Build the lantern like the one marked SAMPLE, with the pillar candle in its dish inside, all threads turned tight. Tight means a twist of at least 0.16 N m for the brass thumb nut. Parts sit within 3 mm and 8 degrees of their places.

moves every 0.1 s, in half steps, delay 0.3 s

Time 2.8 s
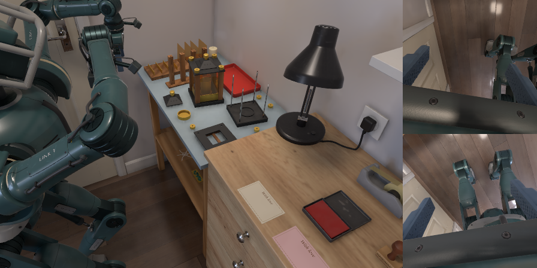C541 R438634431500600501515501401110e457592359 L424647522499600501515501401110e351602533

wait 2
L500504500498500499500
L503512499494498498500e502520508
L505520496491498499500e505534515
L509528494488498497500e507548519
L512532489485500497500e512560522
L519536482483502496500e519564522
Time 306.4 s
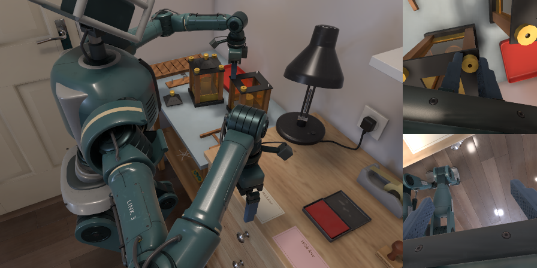C541 R521642356500600500528500404110e484612295 L535660519500600502515498599022e466617546

L498498499500450500500
L500498500500404500505
L500500500500380500500
L500502500500374500500e500500500
L500500500500374500500
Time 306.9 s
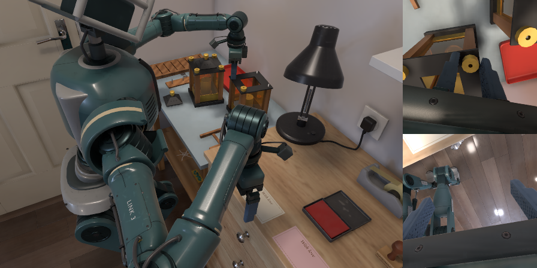C541 R521642356500600500528500404110e484612295 L534659519500600502493498600036e466618546

L502500501500374500500
L500500500500376500500
L500500500500374500500e500500500
L500500500500374500500
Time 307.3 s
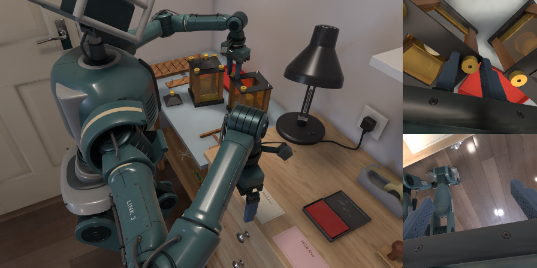C541 R521642356500600500528500404110e484612295 L535659519500600502417499556030e466618546

L500500500500376500500
L500500500498376499500
L500500500500374500500e500500500
L499500502500374500500
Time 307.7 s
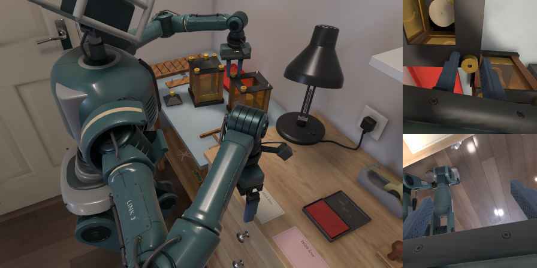C541 R521642356500600500528500404110e484612296 L535659519500600502404501471030e467619546

L500500500500374500500
L500500500500374500500
L500500500500376500500
L500500500500376500500e500500500
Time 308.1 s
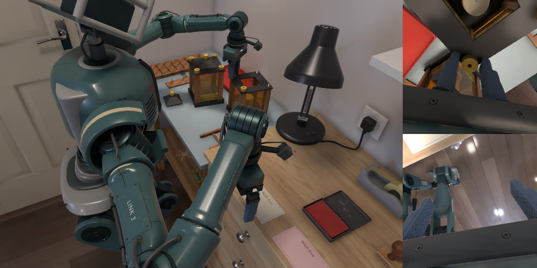C541 R521642356500600500528500404110e484612296 L535660519500600502464502407030e467619546

L500500500500376500500
L500500500500374500500
L500502500500374500500
L500500500501374498500e500502500
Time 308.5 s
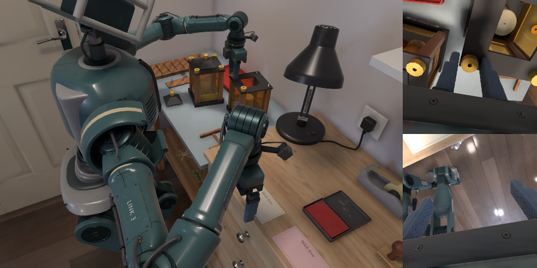C541 R521642356500600500528500404110e484612296 L535660519500600502550502413030e467620546

L500500500501374498500
L500498500498374499500
L500500500498392499483
L500500500500474500500
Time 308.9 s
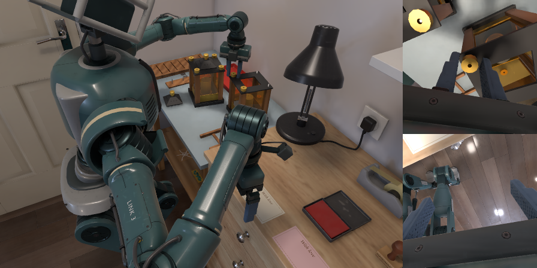C541 R521642356500600500528500404110e484612296 L535660519500600503599501486030e467621545

L498502499500566500489e499492502
L500500500500616500500
L500500500500624500500
L500500500500626500494
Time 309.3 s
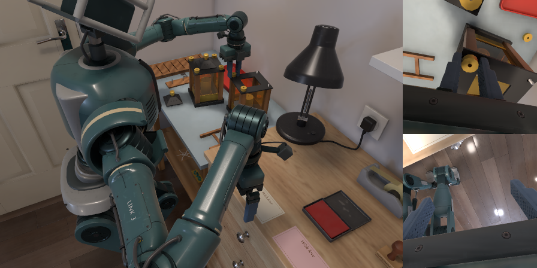C541 R521642356500600500528500404110e484612296 L535660519500600502596499529022e467622545

L500500500500626500500e499492502
L500500500500626500500
L500500500502624501500
L500500500502624501500
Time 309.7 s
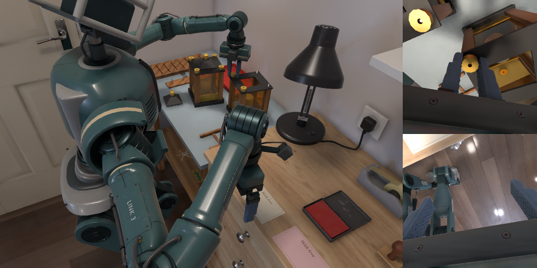C541 R521642356500600500528500404110e484612296 L535660519500600502583501444022e467620546

L500500500500626500500e499492502
L500500500500626500500
L500500500500626500500
L500500500500624500500
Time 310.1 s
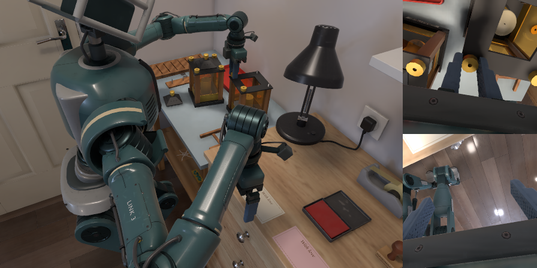C541 R521642356500600500528500404110e484612296 L535660519500600502508502400022e467619546

L500500500500626500500
L501500498500626500500e503492499
L501500498500626500500
L500500500500624500500
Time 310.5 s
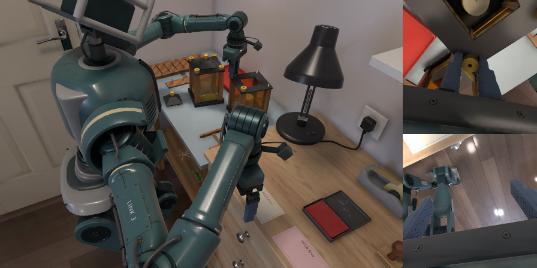C541 R521642356500600500528500404110e484612296 L535660519500600502427501432022e466619546

L500500500500626500500
L500500500500626500500e496494502
L500500500500626500500
L500500500500626500500
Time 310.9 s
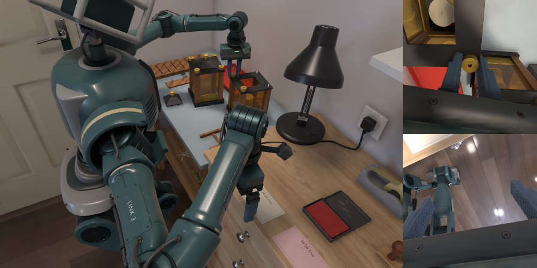C541 R521642356500600500528500404110e484612296 L535660519500600502401499515022e466618546

L498498499500624500500
L498498499500624500500e496494502
L498498499500618500500
L500498500500576500500
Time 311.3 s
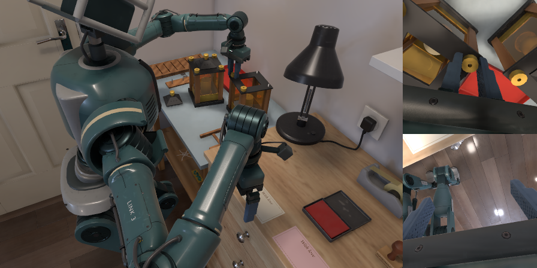C541 R521642356500600500528500404110e484612296 L535660519500600502441498581022e466618546

L500498500500530500500
hold
hold
hold
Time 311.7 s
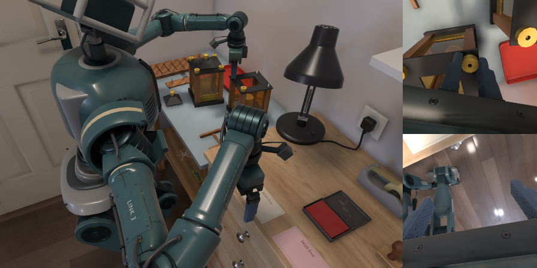C541 R521642356500600500528500404110e484612296 L535660519500600502515498599022e466617546

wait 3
L500496500
hold
hold
L498496499500450500514
L498496499500400500508
L498496499500376500500e500500500
L498496499500376500500
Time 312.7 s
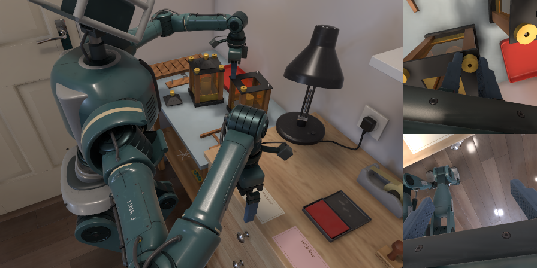C541 R521642356500600500528500404110e484612296 L535660519500600502513498599022e466617546

L498496499500374500500
L500496500500374500500e500500500
L500502500500374500500
L500502500500374500500
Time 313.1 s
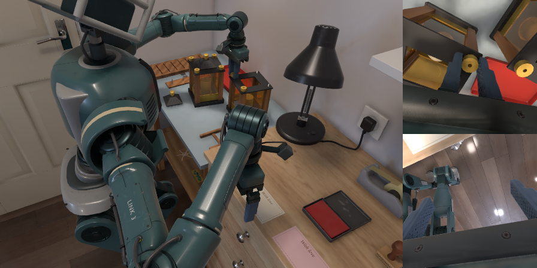C541 R521642356500600500528500404110e484612296 L535659519500600502432499574027e466618546

L500500500500374500500
L500500500500374500500e500500500
L500502500500374500500
L500500500500376500500
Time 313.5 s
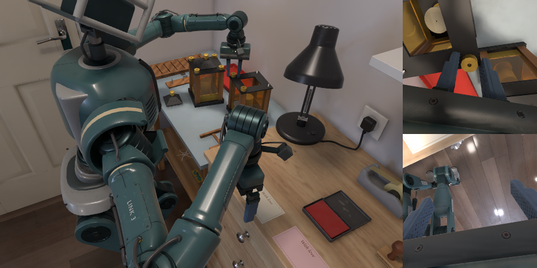C541 R521642356500600500528500404110e484612296 L535659519500600502400500493030e466619546

L500500500500376500500
L500500500500374500500e500498500
L500500500498374499500
L500500500498374499500
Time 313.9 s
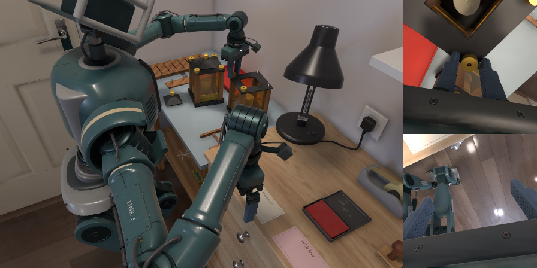C541 R521642356500600500528500404110e484612296 L535659519500600503443502418030e467619546

L500502500500374500500
L500500500500374500500
L500500500500376500500
L500500500500376500500e500500500
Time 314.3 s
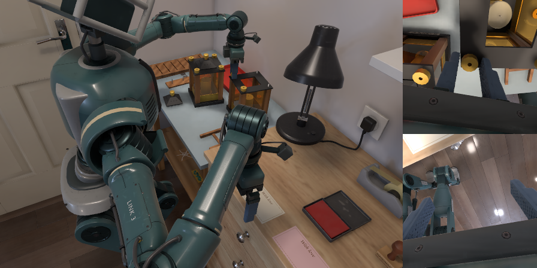C541 R521642356500600500528500404110e484612296 L535659519500600502519502402030e466619546

L500500500500374500500
L499498502500374500500
L500500500498374499500
L500502500500392500484
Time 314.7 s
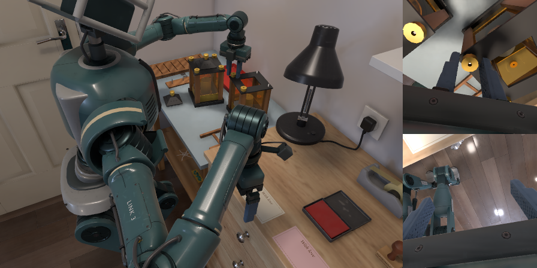C541 R521642356500600500528500404110e484612296 L535659519500600502593501463030e467620546

L500500500500474500500e496496502
L500500500500566500490
L500500500500616500500
L500500500500624500500
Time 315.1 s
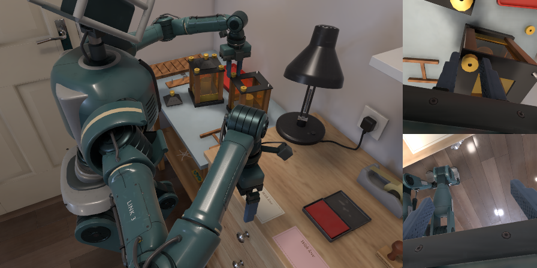C541 R521642356500600500528500404110e484612296 L535659519499600502591500541023e467621545

L500500500500626500496
L500500500500626500500e499492502
L498498499500626500500
L498498499500624500500
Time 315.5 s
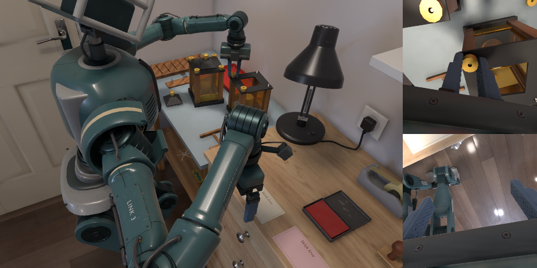C541 R521642356500600500528500404110e484612296 L535659519500600502593501464021e467621545

L498498499500626500500
L500498500500626500500e499490502
L500498500500626500500
L500498500500624500500
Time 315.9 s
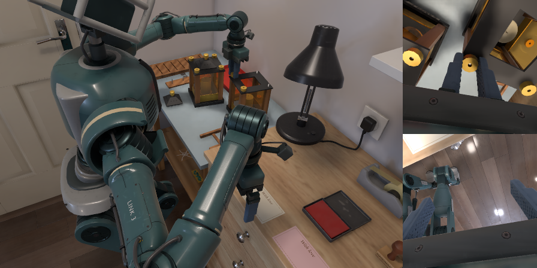C541 R521642356500600500528500404110e484612296 L535659519500600502530502405021e467620546

L498498499500624500500
L498498499500626500500
L498498499500626500500e503492499
L500498500500626500500
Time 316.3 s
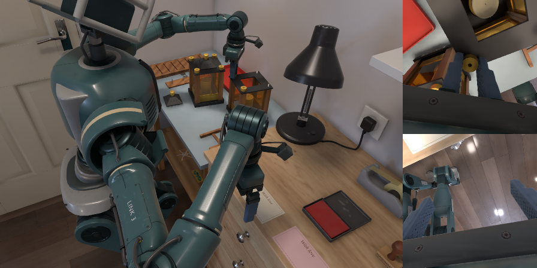C541 R521642356500600500528500404110e484612296 L535659519500600502453502412021e466619546

L500498500500626500500
L500498500500624500500
L500498500501624498500e499490502
L500498500501626498500
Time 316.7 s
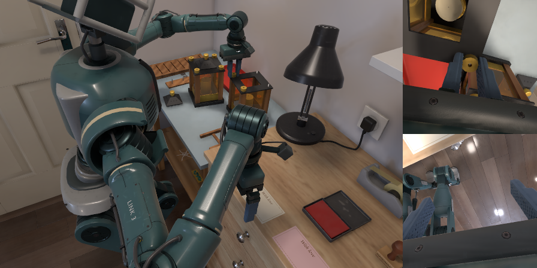C541 R521642356500600500528500404110e484612296 L535660519500600502400500493021e466618546

L500498500500626500500
L500498500500626500500
L500498500500626500500
L500498500500616500500e500494500
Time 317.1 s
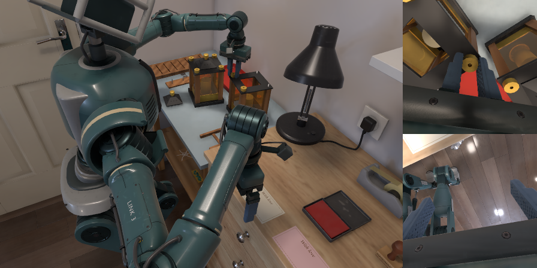C541 R521642356500600500528500404110e484612296 L535660519500600502432499573021e466617546

L500498500500574500500
L500498500500530500500
hold
hold
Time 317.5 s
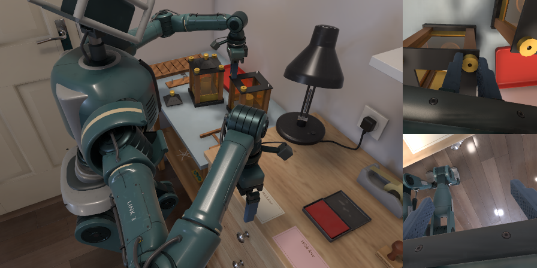C541 R521642356500600500528500404110e484611295 L535660519500600502509498600021e466617546

L498498499501450498515
L498498499501400498509
L498500499500376500500
L500500500499376502500e500498500
